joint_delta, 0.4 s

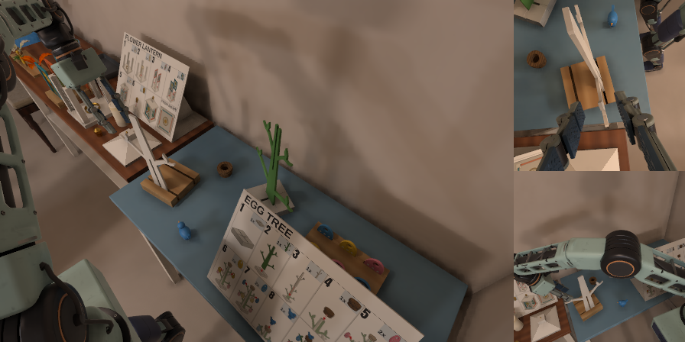R joints -70 51 -10 55 -8 94 139, 325 476 273, 10 -40 -91, -97 -24 0, 44. Torso joints 411. Base. Camera 189 -236 780, 45 47 -76, 73 -68 1

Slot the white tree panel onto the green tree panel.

R502499501512501489499500 B500500500
